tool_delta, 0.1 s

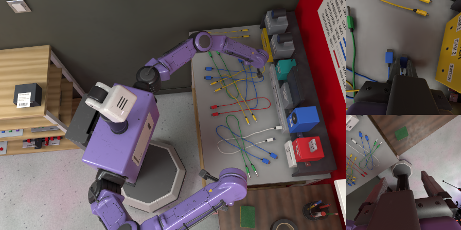R 111 1091 123, 0 100 0, -31 0 -95, 94. L 322 1510 894, -7 87 49, 99 0 15, 19. Base. Camera 1528, -6 93 36, 100 7 0

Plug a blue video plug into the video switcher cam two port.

R500500500 L502500499501500499490 B500500500
